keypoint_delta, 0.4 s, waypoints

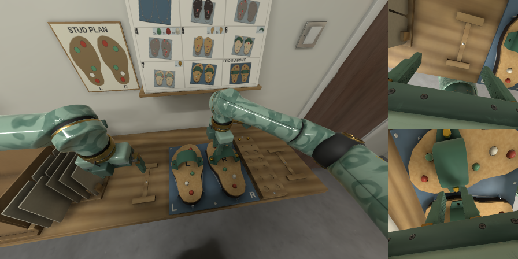R 91 406 330, 1 100 1, 21 1 -98, 28. L -222 369 210, -1 99 14, 99 -1 15, 110. Base. Head 0 43. Camera 508, 0 68 74, 100 0 0

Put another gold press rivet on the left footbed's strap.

R570494513493498509530501526 L501500500504500501495500500 B500500500 E499500
